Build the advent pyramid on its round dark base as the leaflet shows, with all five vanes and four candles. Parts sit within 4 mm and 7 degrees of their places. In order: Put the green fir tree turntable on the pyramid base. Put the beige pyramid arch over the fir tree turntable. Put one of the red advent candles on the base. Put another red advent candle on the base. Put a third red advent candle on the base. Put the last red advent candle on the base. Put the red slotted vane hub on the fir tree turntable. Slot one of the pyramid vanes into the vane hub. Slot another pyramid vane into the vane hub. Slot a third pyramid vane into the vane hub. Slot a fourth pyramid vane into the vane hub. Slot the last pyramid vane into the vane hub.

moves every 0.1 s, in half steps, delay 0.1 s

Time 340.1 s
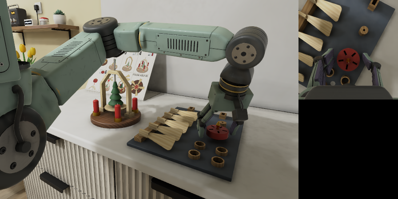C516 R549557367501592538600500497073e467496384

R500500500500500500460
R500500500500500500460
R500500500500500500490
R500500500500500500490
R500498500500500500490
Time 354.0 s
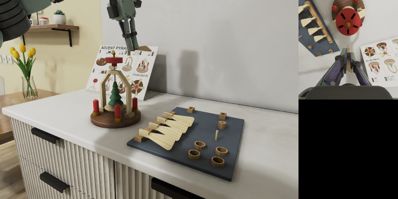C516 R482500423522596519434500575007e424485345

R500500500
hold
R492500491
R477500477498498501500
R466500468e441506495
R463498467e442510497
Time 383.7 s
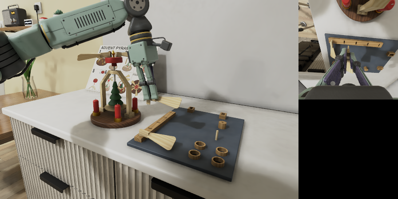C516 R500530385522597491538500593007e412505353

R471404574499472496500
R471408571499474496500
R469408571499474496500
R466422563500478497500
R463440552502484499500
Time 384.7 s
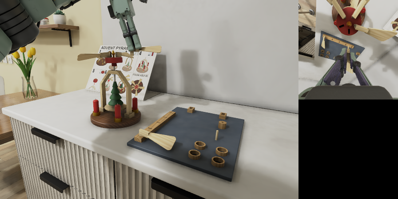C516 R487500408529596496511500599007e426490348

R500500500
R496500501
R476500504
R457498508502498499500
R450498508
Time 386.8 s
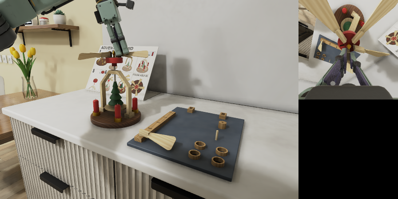C516 R475505411529596503489501599007e411492347

R496500515502434499500
R493500515502432499500
R492498513500434500500
R491500511500432500500e494488492
R488500511500434500500e496498498
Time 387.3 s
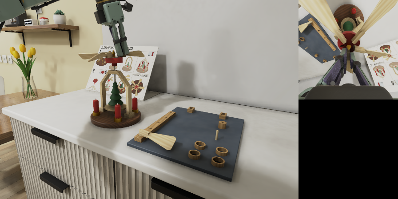C516 R474505415522596519434500575007e407489344

R487500509500436500500e502494499
R490500507500450500500
R495500503500466500500
R497500502500484500500
hold
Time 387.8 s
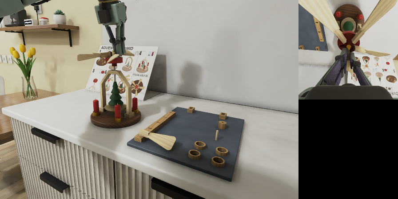C516 R471505417512595527408500538007e407487343

hold
hold
R500500500500500500510
R500500500500500500509
hold
hold
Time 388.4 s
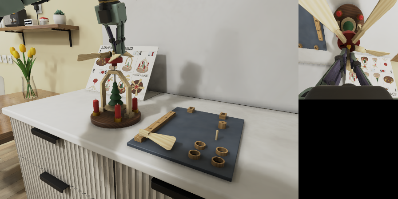C516 R471505417512595527408500538014e407487343

hold
hold
R500492500
R502484499
R509474499
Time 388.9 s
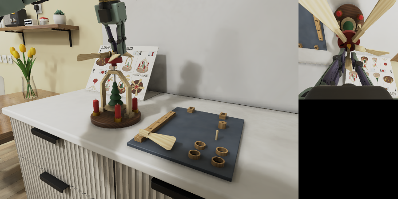C516 R471503417512595527408500538016e408486343

R519468499
R538476495501506502500
R552494488501514502500
R556514468500532503500
R549530451500548503500
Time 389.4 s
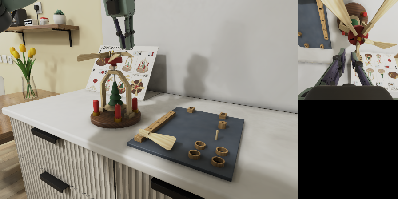C516 R482500414513596526413499549016e415485344

R543542439500560503500
R536548433497566502500
R536550429497570502500
R535550427497572502500
R533550426498572504500
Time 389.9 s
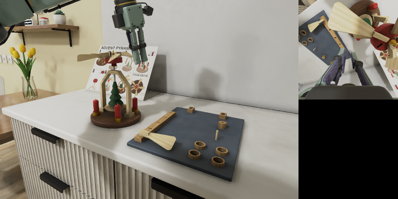C516 R492512396523596514456498590016e408493347

R533550426498570504500
R530556428498568504500
R523564428495568503500
R510574430495562503500
R498584433498556504500
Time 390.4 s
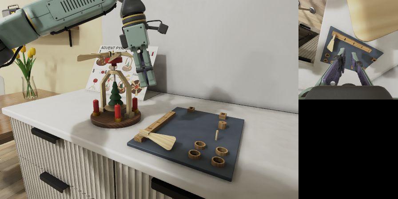C516 R499526378523597499511498599016e407502351

R491588438500552503500
R489582446497544502500
R490564458497534502500
R492540474498520501500
R496518488498510501500
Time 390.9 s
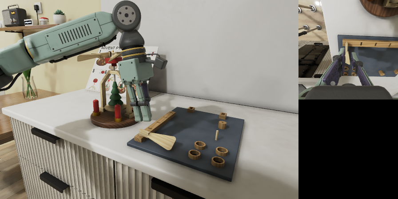C516 R496547364519598490550499587016e402518353

hold
R500500500
hold
hold
hold
R500518500500500500506
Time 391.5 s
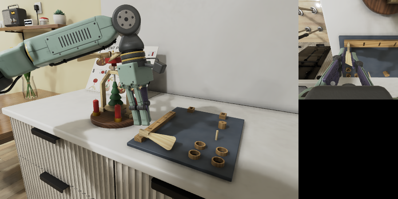C516 R496547363518598489551500586016e402518353

R500536500
R501542502
R501534502
R500520500
R500506500500498500500
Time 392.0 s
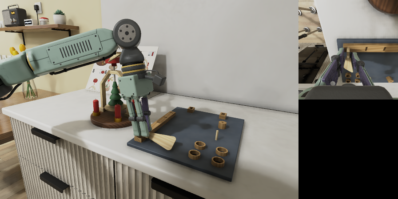C516 R496555364518598489551500586022e401522354

R500500500
hold
R500500500500500500478
hold
hold
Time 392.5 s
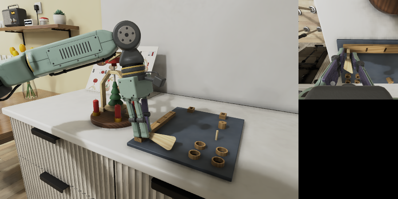C516 R496556364518598489550500586016e400523354

hold
hold
hold
R500498500
R500492500
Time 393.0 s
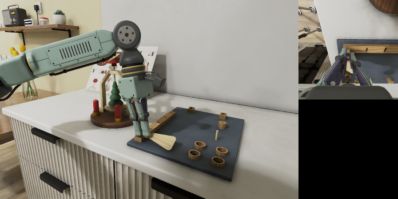C516 R496556364518598489550500586007e400523354

R502482499
R502466499
R504450502
R508436514499496498500
R510430532500490497500e518450495
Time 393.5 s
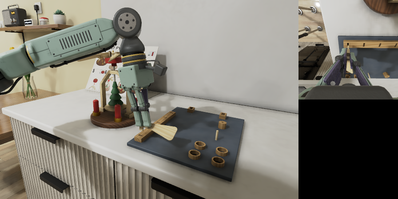C516 R497545365519598489549500587007e403517354

R513424554500484497500e523436491
R516420572499480496500e534440493
R513422581499478496500e541452496
R506422586499478496500
R491420585501476494500
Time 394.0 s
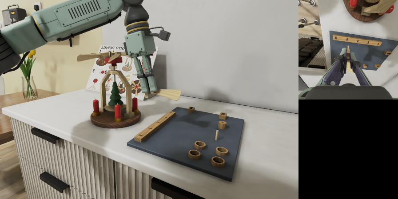C516 R500524383524597491534501594007e412503352

R477420582501476494500
R464422581501476494500
R460428576500478497500
R457440564500482497500
R458452551502488499500
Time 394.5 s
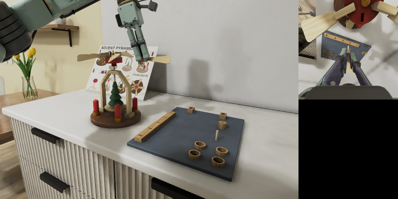C516 R492504403529595495515501599007e421493349

R465468537
R479486519501498502500
R490496510
hold
hold
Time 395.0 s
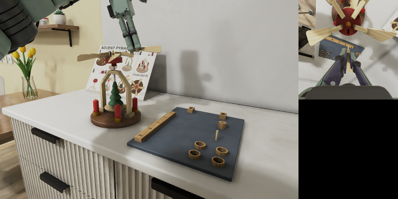C516 R486500408529596497512500599007e425490348

hold
R478500503499496498500
R456500504497496500500
R447498505
R457500505
R473502504
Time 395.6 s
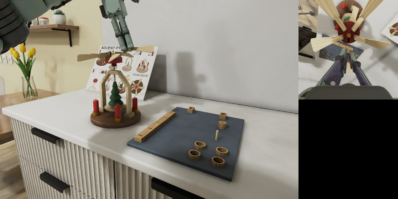C516 R478500409530595496510501599007e418490347

R486502500
R494504499
R500506500
R501512502
R500514500
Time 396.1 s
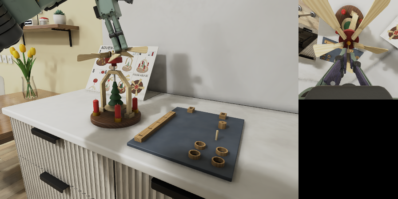C516 R475501410529596496510501599007e416491348

R500510500
hold
hold
R500504500500498500500
R500508500500494500500
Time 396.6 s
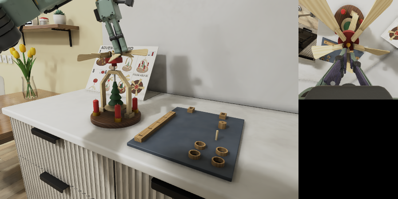C516 R475503410529596496510501600007e415492348

R502510503500482503500
R505510507501468504500
R504506509501454504500
R498502511500446503500
R495500513500440500500
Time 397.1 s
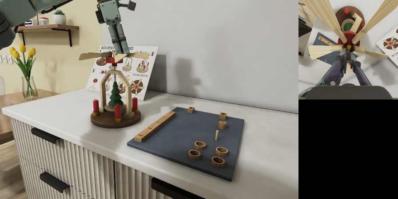C516 R475505411526596505477501597007e412491347

R495500513500440500500
R495500513500438500500
R494500512500442500500
R494500509500456500500
R495500506500472500500
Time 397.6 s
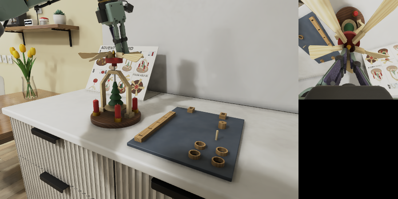C516 R474505415520596517433501574007e409488344

R498500504500484500500
R500500500501496502500
R502500499500508503500
R502500499497516502500
R501500502497512502500
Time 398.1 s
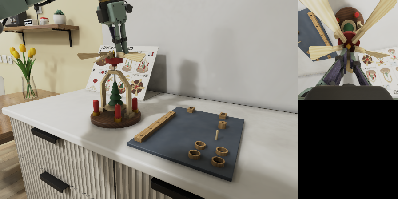C516 R474505415519597517431501573007e410488344

hold
hold
R499500498
hold
hold
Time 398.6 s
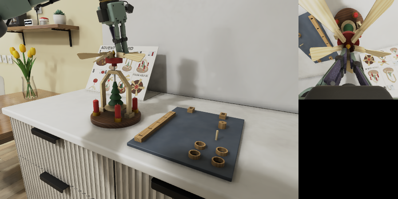C516 R474505415518597516433500574007e411488345

hold
R500500500500502500510
R500500500500500500509
hold
hold
hold
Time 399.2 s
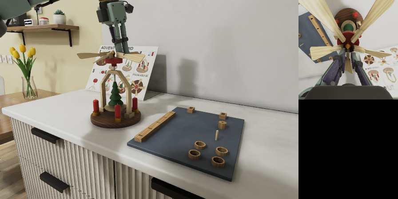C516 R474505415518597516433500574016e411488345

R500494500
R502486499
R506476498
R514470495
R531472485
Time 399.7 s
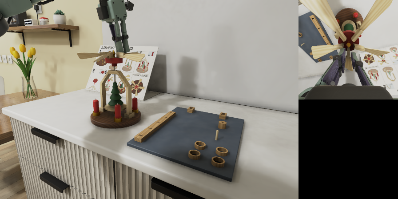C516 R474502415518597516433501574016e413487344

R548478474
R565488460
R575496443
R578500431e513500501
R577500425e516508506
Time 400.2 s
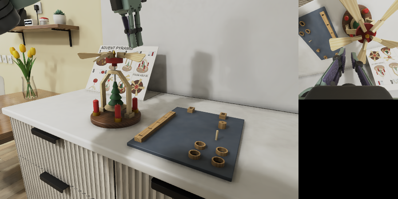C516 R490497404518597516433500574016e420483343

R572500428
R562500435
R545500452
R528500471
R512502489
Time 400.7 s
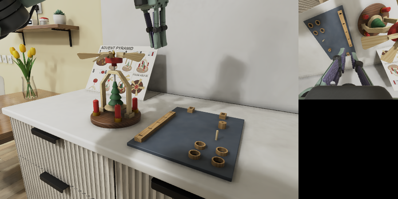C516 R506497388518597516433500574016e425483343

hold
R500500500
hold
hold
hold
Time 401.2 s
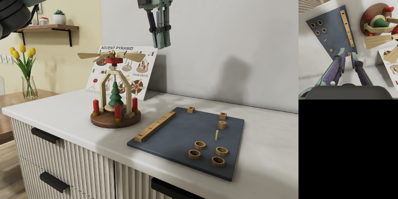C516 R507497387518597516433500574016e425483343

hold
hold
hold
hold
hold
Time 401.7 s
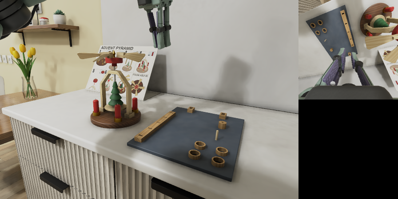C516 R507497387518597516433500574016e425483343

done
